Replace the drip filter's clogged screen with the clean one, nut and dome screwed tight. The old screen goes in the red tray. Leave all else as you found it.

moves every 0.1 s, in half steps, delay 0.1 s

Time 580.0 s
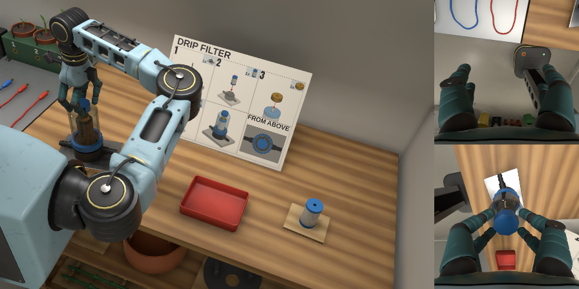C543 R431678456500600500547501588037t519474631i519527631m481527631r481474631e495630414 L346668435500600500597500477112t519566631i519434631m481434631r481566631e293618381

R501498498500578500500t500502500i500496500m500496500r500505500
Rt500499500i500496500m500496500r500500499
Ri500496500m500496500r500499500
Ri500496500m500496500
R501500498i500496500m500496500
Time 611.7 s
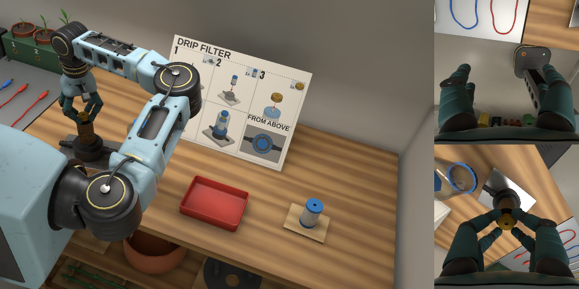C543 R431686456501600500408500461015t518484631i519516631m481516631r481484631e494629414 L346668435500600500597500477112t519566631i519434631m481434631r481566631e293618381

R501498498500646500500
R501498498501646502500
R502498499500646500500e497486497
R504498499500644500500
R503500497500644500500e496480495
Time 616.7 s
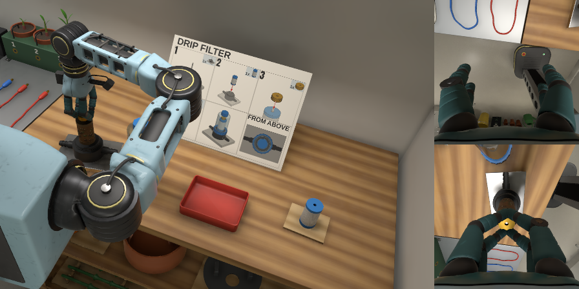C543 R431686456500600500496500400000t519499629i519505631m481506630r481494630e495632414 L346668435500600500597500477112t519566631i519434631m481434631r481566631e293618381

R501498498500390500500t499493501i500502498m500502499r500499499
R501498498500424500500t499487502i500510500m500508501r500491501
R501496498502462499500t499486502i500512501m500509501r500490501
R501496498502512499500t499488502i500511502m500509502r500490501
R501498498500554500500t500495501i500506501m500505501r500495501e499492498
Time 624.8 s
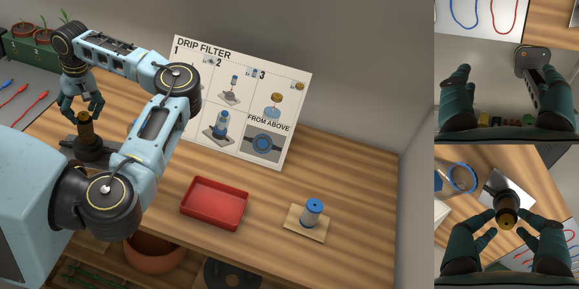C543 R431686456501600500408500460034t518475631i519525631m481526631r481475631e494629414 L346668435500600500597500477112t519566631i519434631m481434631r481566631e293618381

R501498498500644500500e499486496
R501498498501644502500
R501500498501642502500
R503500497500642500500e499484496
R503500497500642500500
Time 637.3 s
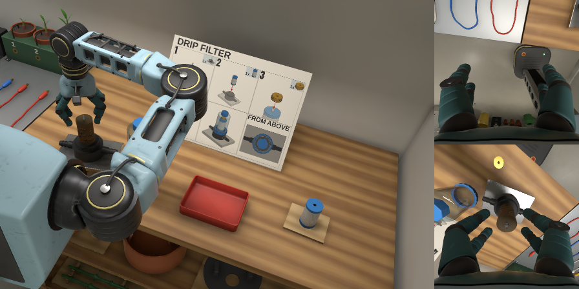C543 R432686452500600500403500476049t518467631i519532631m481532631r481468631e498629413 L346668435500600500597500477112t519566631i519434631m481434631r481566631e293618381

R501552498m500502500e501516502
R501538496e499512502
R501526498
hold
hold
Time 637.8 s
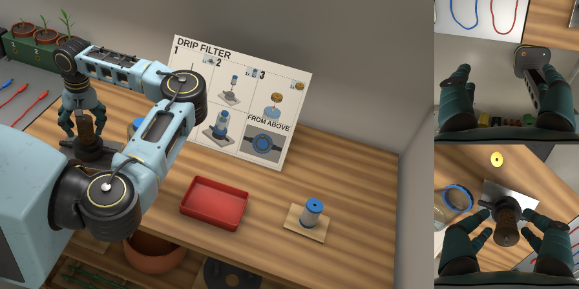C543 R432694452500600500403500476052t518466631i519534631m481534631r481466631e498633413 L346668435500600500597500477112t519566631i519434631m481434631r481566631e293618381

hold
Rt500505500i500495500m500495500r500505500
hold
Rt500505500i500495500m500495500r500505500
R501500498t500505500i500495500m500495500r500505500
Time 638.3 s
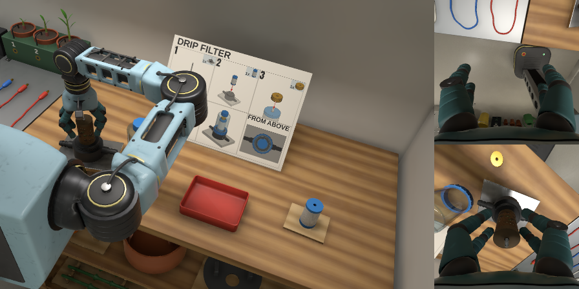C543 R432695452500600500403500476045t518470631i519531631m481530631r481470631e498634413 L346668435500600500597500477112t519566631i519434631m481434631r481566631e293618381

Rt500504499i500494499m500494499r500506499
Rt500514496i500479494m500479494r500521494
Rt500504500i500493499m500493499r500508499
Rt500498501i500504501m500500501r500501500
hold
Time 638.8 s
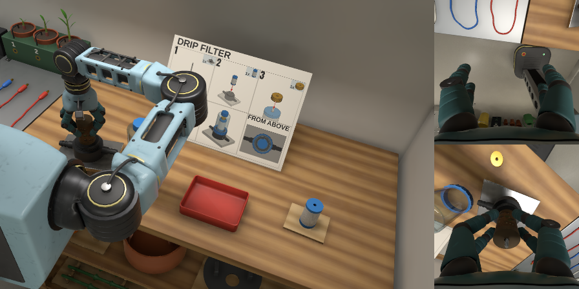C543 R432695452500600500403500476022t518480630i519517629m481526631r481473631e498634413 L346668435500600500597500477112t519566631i519434631m481434631r481566631e293618381

Rt500496501i500507502r500501500
hold
hold
R501488498m500498499r500502500
R501474498m500497499
R501448498r500503500
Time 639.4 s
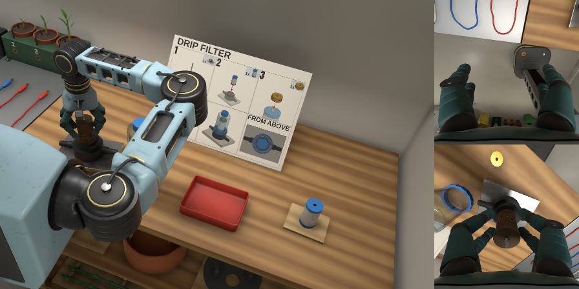C543 R432694452500600500403500476036t518474631i519526631m481527631r481473631e498634413 L346668435500600500597500477112t519566631i519434631m481434631r481566631e293618381

R503424497
R507398496
R514384492e503448487
R533386484m500497499r500504499e519448478
R553398475
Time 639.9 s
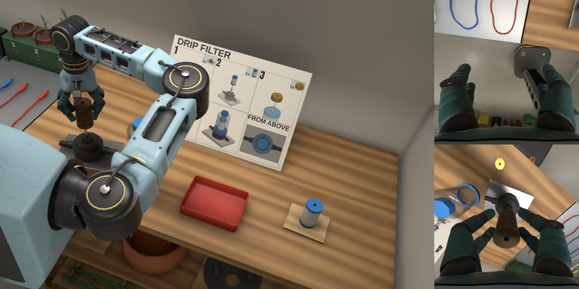C543 R433678452500600500403500476036t518474631i519526631m481527631r481473632e498628412 L346668435500600500597500477112t519566631i519434631m481434631r481566631e293618381

R581422465m500496499
R604444456
R621468449r500504499
R630484445e601506422
R634496444m500495500
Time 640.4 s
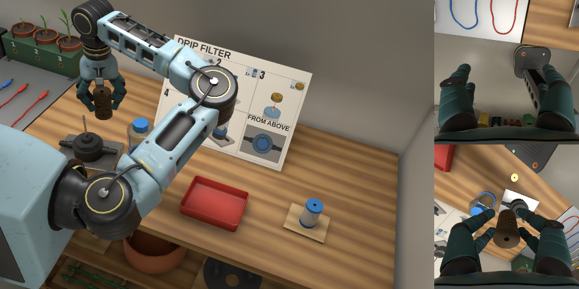C543 R450665444500600501403500476036t518474631i519526631m481527631r481473631e511622403 L346668435500600500597500477112t519566631i519434631m481434631r481566631e293618381

R635502441
R636510443
R632522444m500495499r500505499
R628538445
R622554447
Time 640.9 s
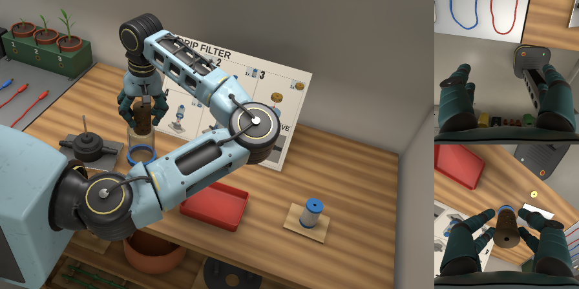C543 R473665435499600501403500476036t518474631i519526631m481527632r481473631e529627385 L346668435500600500597500477112t519566631i519434631m481434631r481566631e293618381

R618566448m500495499e548544391
R615576451e539542389
R613580452
R613580452
R613580452m500494498r500506499
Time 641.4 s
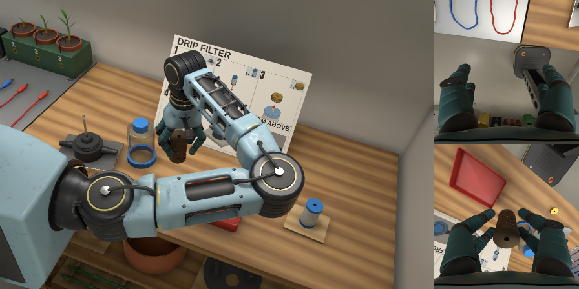C543 R499679424499600500403499476036t518474631i519526631m481527631r481473631e539636363 L346668435500600500597500477112t519566631i519434631m481434631r481566631e293618381

R611578452
R602574455
R589564461
R568548468
R547534476
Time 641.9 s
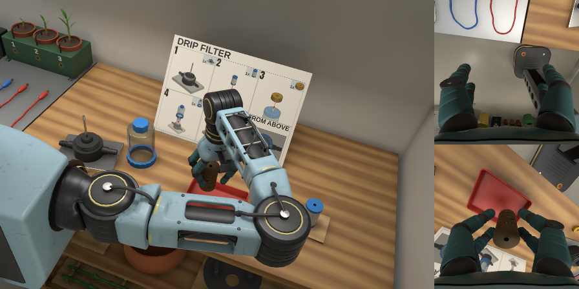C543 R519694416499600500403499476036t518474631i519526631m481526631r481473631e540642343 L347668435500600500597500477112t519566631i519434631m481434631r481566631e293618381

R527520486r500507499
hold
Rm500494499
Rr500507498
hold
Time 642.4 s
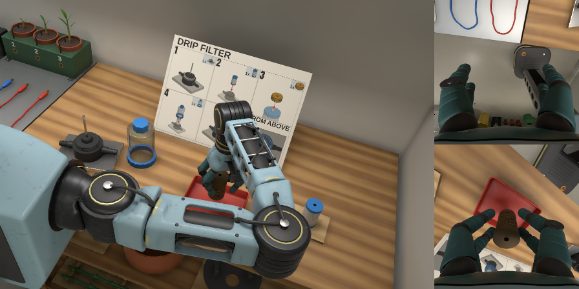C543 R523697413500600500403500476036t518474631i519526631m481526631r481473631e540643339 L347668435500600500597500477112t519566631i519434631m481434631r481566631e293618381

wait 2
Rm500493499
R498498499
hold
R498498499
hold
Rm500492499
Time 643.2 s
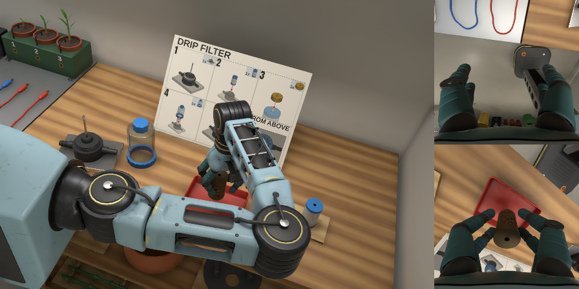C543 R523697413500600500403500476036t518474631i519526631m481527631r481474631e540643339 L347668435500600500597500477112t519566631i519434631m481434631r481566631e293618381

hold
Rm500492498
hold
R499506498r500507499
R499514498
R499528498
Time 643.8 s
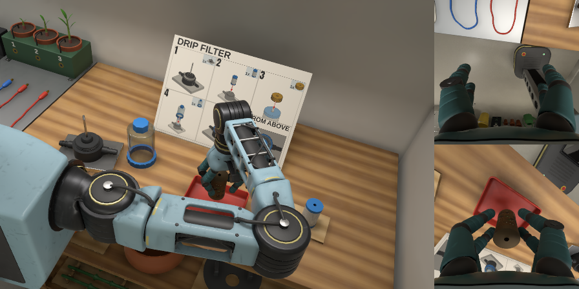C543 R523697413500600500403500476036t518474631i519526631m481526631r481473631e540643339 L347668435500600500597500477112t519566631i519434631m481434631r481566631e293618381

R499538498
R499546498
R499550498r500508498
R499546496
R499538496
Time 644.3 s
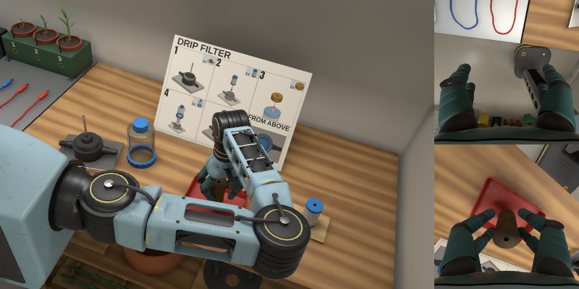C543 R523705414500600500403500476036t518474631i519526631m481526631r481473631e540643339 L347668435500600500597500477112t519566631i519434631m481434631r481566631e293618381

R498524499r500509498
R498514499t500494500i500506500m500499499r500503499
R498508499t500487500i500513500m500508500r500493500
Rm500510500r500491500
Rm500510500r500489500
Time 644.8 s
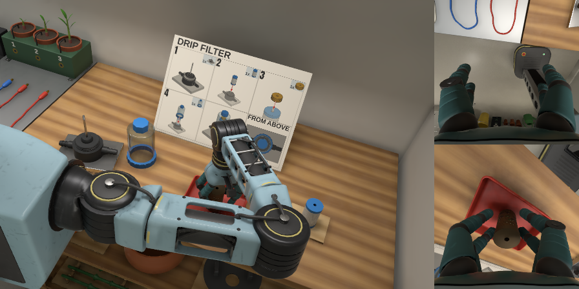C543 R523710413500600500403500476041t518471631i519528631m481527631r481473631e540643340 L347668435500600500597500477112t519566631i519434631m481434631r481566631e293618381

Rm500507500
Rr500495500
hold
hold
R499488498m500501500
R501476498
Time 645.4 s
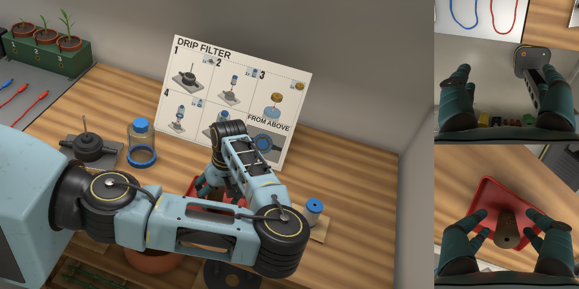C543 R523711413500600500403500476061t518461631i519539631m481538631r481462631e540644340 L347668435500600500597500477112t519566631i519434631m481434631r481566631e293618381

R508454498500502500500
R518436497500504500500i500499500m500499500r500501500
R538428495500508500500t500507499i500490499m500489499r500511499
R560428491500514500500t500503500i500497500m500498500r500502500
R588444488500520500500t500510499i500485498m500485498r500515498
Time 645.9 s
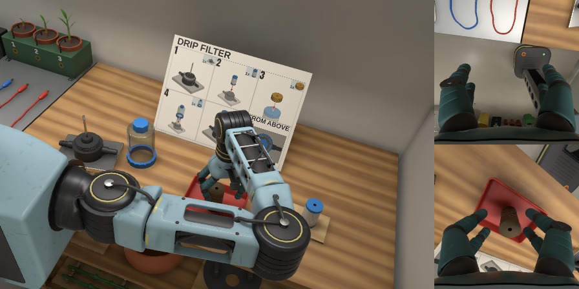C543 R525704413500600500403500477061t518462631i519538631m481538631r481462631e539643338 L346668435500600500597500477112t519566631i519434631m481434631r481566631e293618381

R612462485499524498500t500498500i500503500m500503500r500497500e497504482
R631480484499528498500i500504500e497506488
R638492482499528498500e499506496
R642496481499530498500
R642498481499530498500
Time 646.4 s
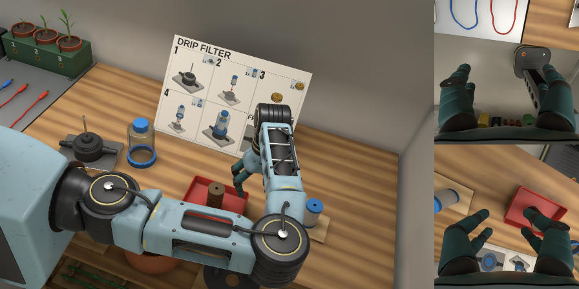C543 R544695411500600500400500491053t518465631i519534631m481534631r481466631e539643335 L347668435500600500597500477112t519566631i519434631m481434631r481566631e293619381

R642500481499530498500
R640500481499530498500
R628500483499526498500
R612500485501524496500
R584500489501518496500
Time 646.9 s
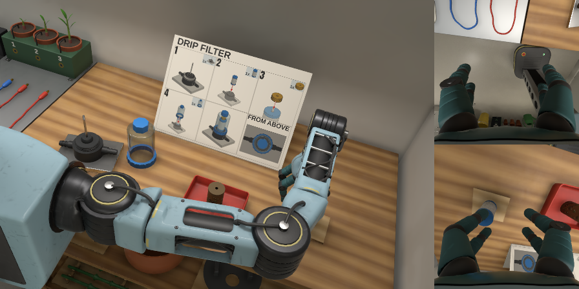C543 R574694407498600499401498513056t518464631i519536631m481536631r481464631e540643340 L347668435500600500597500477112t519566631i519434631m481434631r481566631e293619381

R558500492501514496500
R534500495
hold
L498500499
R499498498499500498500
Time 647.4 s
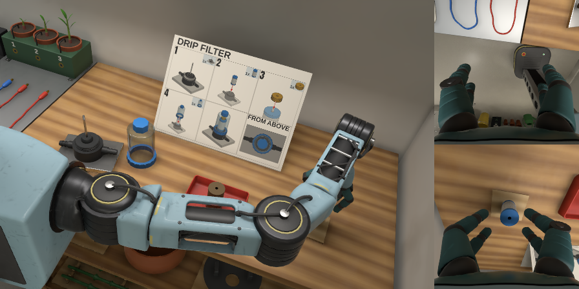C543 R586695406499600500402499522056t518464631i519536631m481536631r481464631e540643344 L347668435500600500597500477112t519566631i519434631m481434631r481566631e293619381

hold
hold
R495504497
R493512496
R490524494
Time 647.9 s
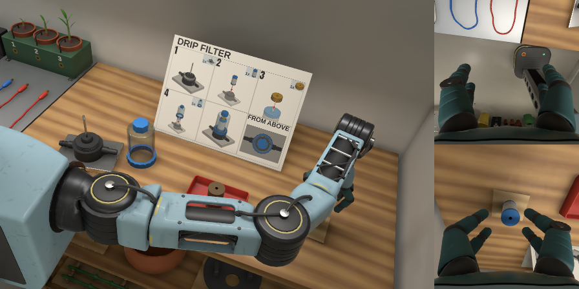C543 R586695405500600500402500522056t518464631i519536631m481536631r481464631e540643344 L347668435500600500597500477112t519566631i519434631m481434631r481566631e293619381

R488534495t500501500i500499500m500499500r500501500
R488546495t500506499i500491499m500491499r500509499
R490554494t500501500i500499500m500499500r500501500
R493554496t500508500i500488499m500488499r500512499
R495548495t500499501i500503501m500502501r500497501
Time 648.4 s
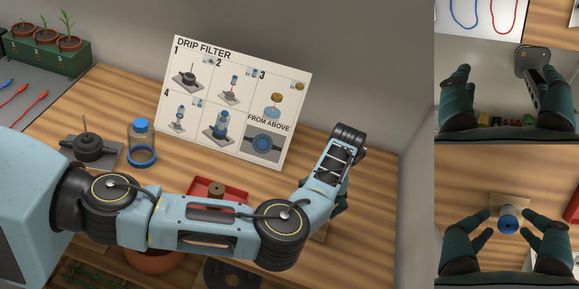C543 R584702405500600499402500522048t518467630i519532630m481532630r481468630e540644343 L347668435500600500597500477112t519566631i519434631m481434631r481566631e293619381

R497536497
R498522499m500506501
R498512499i500503500r500497500
hold
hold
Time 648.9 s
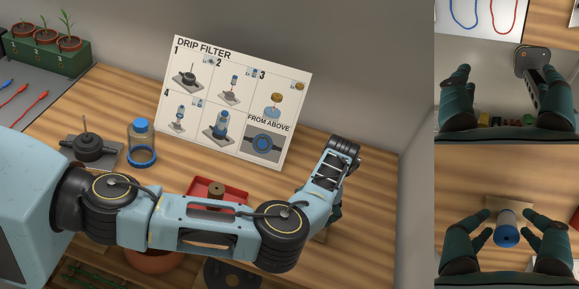C543 R584709405500600500402500522051t518466631i519534631m481534631r481466631e540644343 L347668435500600500597500477112t519566631i519434631m481434631r481566631e293619381

Rt500505500i500495500m500495500r500505500
hold
Rt500505500i500495500m500495500r500505500
Rt500505500i500495500m500494500r500505500
Rt500505500i500495500m500494500r500505500
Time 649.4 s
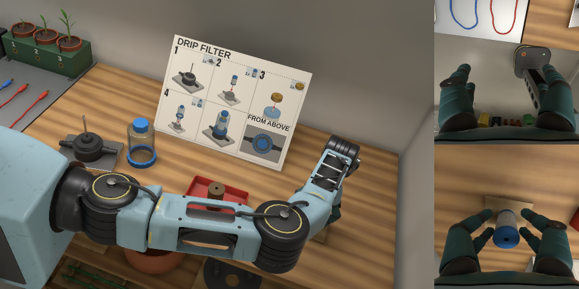C543 R584709405500600500402500522043t518471631i519530631m481530632r481470631e540644343 L347668435500600500597500477112t519566631i519434631m481434631r481566631e293619381

Rt500508498i500488497m500488497r500512497
Rt500516495i500474491m500474491r500526491
Rt500499500i500499500m500498499r500503500
Ri500507502
Rr500503500
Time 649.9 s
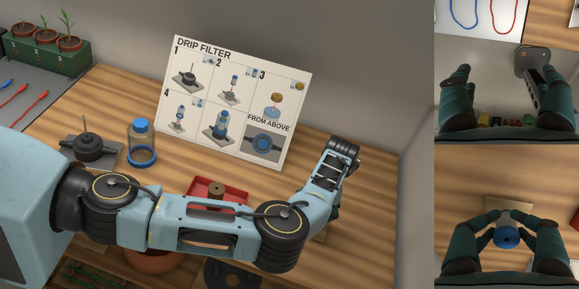C543 R584709405500600500402500522012t518484628i519512627m481526631r481474631e540644343 L347668435500600500597500477112t519566631i519434631m481434631r481566631e293619381

Rt500497501m500497500
Rm500496500
Rr500505499
Rm500495499
Rr500506499
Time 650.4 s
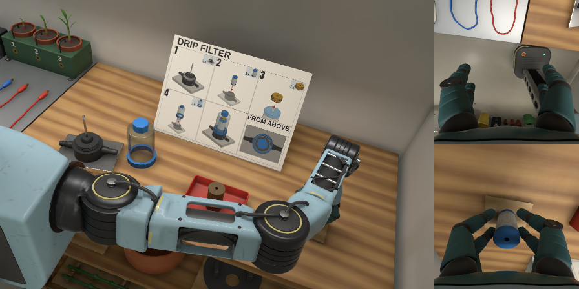C543 R584709405500600500402500522032t518475631i519524631m481527632r481473632e540644343 L347668435500600500597500477112t519566631i519434631m481434631r481566631e293619381

Rm500494499
R498488499r500506499
R494476500m500494499r500507499
R480456503500498500500m500493499
R461442511500496500500
R435430518500492500500m500492498r500508498
R411426525500490500500
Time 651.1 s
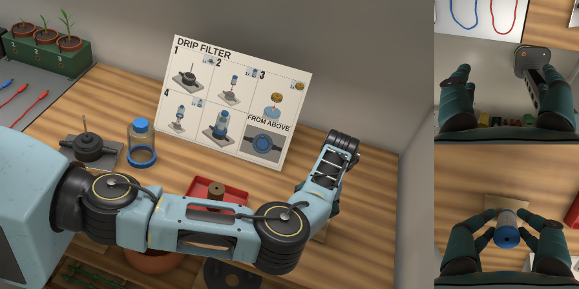C543 R582704405500600500402500521033t518475631i519524631m481527632r481474632e540644341 L347668435500600500597500477112t519566631i519434631m481434631r481566631e293619381

R390426531500486500500m500492498
R379428534500486500500m500491498
R372430534499484502500r500509498
R370432534499484502500
R369432535499484502500m500490498
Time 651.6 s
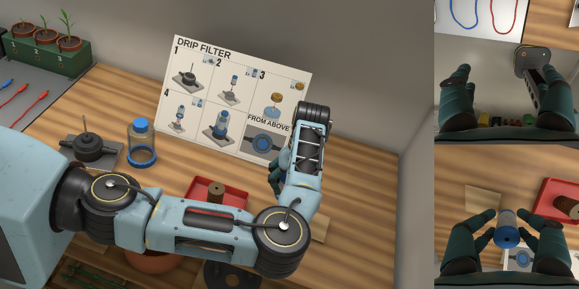C543 R562690412501600500401501513033t518475631i519524631m481526631r481474631e540642339 L347668435500600500597500477112t519566631i519434631m481434631r481566631e293619381

R369432537501484502500
R367432537501484502500r500510497
R367432537499484502500m500489497
R369432537499484502500e499486571
R369434537499484502500r500511497e498480575
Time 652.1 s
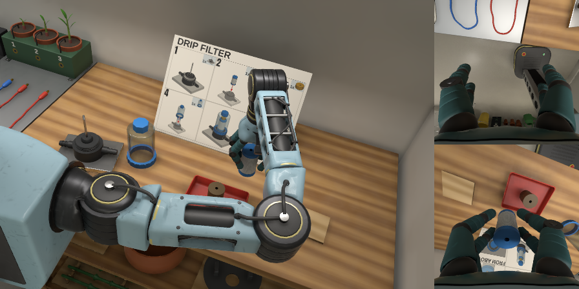C543 R537677419501600500400501503033t518475631i519524631m481526632r481474631e540641346 L347668435500600500597500477112t519566631i519434631m481434631r481566631e293619381

R369436535501484502500m500489497
R367442535501484502500m500488497
R363452537501484502500
R361464539499484502500r500512497
R358478540499484502500
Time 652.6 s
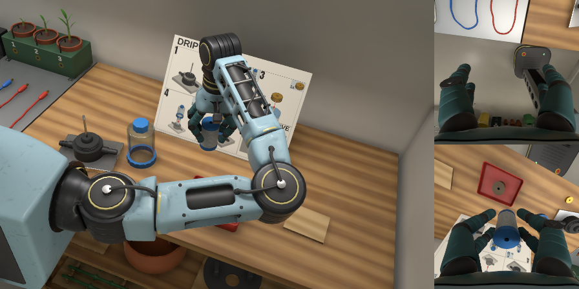C543 R511665427501600500400501492033t518475631i519524631m481526631r481474631e539637362 L346668435500600500597500477112t519566631i519434631m481434631r481566631e293619381

R356488541501484502500r500513497e459474605
R354494541501484502500m500487496e452466601
R354498541501484502500e441458600
R353498539501484502500e432462598
R353500539501484502500m500487496r500514497e422470599
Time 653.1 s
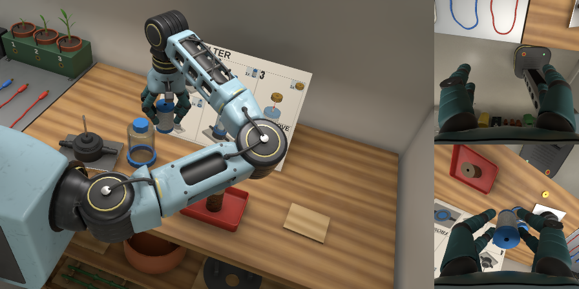C543 R487663435501600499402501483033t518475631i519524631m481526631r481474631e532632382 L346668435500600500597500477112t519566631i519434631m481434631r481566631e293619381

R353500539501484502500m500486496e411476598
R354502541501484502500e405480591
R356508541501484502500r500515496
R357516538502484501500
R369522535502486501500
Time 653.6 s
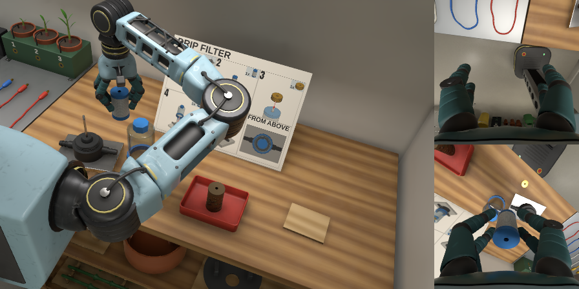C543 R456663445501600499404501471033t518475631i519524631m481526631r481474631e515626401 L346668435500600500597500477112t519566631i519434631m481434631r481566631e293619381

R386524530503488503500r500516496
R413522522m500485496
R440516515501494504500
R465510508
Rr500517495
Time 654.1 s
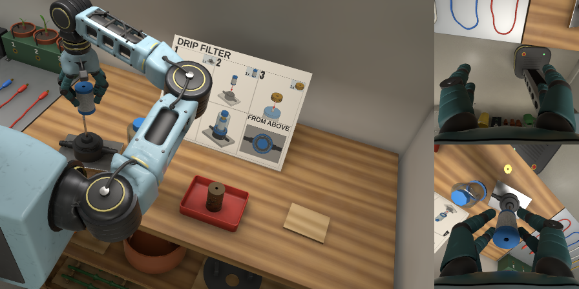C543 R435667451501600499407501464033t518475631i519524631m481526631r481474631e498627412 L346668435500600500597500477112t519566631i519434631m481434631r481566631e293619381

hold
Rm500484496
hold
Rr500518495
hold
Rm500483496
Rr500518495
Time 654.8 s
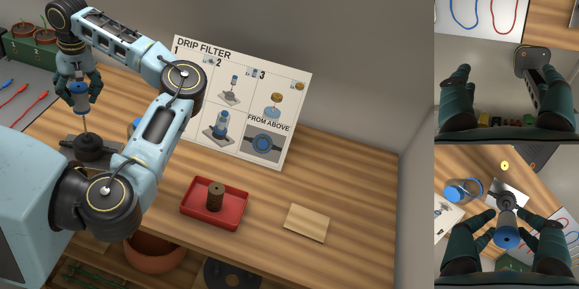C543 R432668452500600499407500463033t518475631i519524631m481526631r481475631e496627413 L346668435500600500597500477112t519566631i519434631m481434631r481566631e293619381

hold
R503500497m500482495
hold
Rr500518494
R503498497m500481495
Rr500519494
hold
Rm500480494
hold
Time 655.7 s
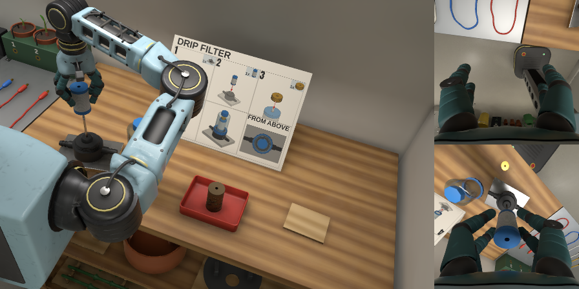C543 R433668452500600499407500463033t518475631i519524631m481526632r481475631e497627413 L346668435500600500597500477112t519566631i519434631m481434631r481566631e293619381

R501502498
R501508498
R501520498m500479493e502502499
R503536497r500519494
R503554495
R503574495m500479493
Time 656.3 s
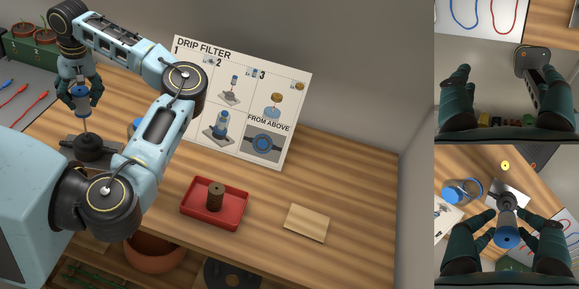C543 R433670452500600499407500463033t518475631i519524631m481526632r481475631e497628413 L346668435500600500597500477112t519566631i519434631m481434631r481566631e293619381

R503584497r500520494
R501588498m500478493
R501580498
R501568498m500478492
R501552496r500520493
